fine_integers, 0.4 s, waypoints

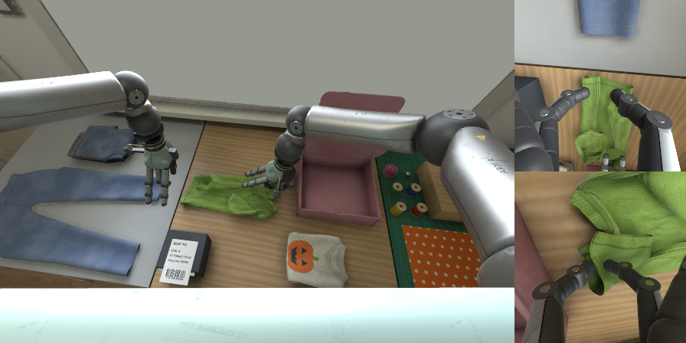R 515 -60 37, 2 12 -99, 16 98 12, 10, tips 0 -16 144, 23 102 130, 0 12 145, -23 101 131. L 514 278 112, -8 2 -100, 99 -15 -8, 25, tips 0 22 145, 23 -103 129, 0 -21 146, -23 -101 130. Base. Head 0 57. Camera 126 1 748, 54 0 -84, 0 -100 0
51483,-6028,3723,2586,31168,1836,1040,0,-1632,14416,2303,10209,12970,0,1178,14529,-2303,10090,13073,51385,27789,11212,-23292,-20041,769,2536,0,2220,14470,2303,-10268,12908,0,-2086,14629,-2303,-10136,13037,0,0,0,-15,9987

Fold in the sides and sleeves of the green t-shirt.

51490,-5633,3651,2512,31157,1858,0,0,-809,14180,2303,10114,13097,0,49,14162,-2303,10100,13062,51399,27806,11161,-23361,-20099,761,2518,0,2214,14466,2303,-10184,12955,0,-2032,14627,-2303,-10254,12896,46,-15,2,-19,9985
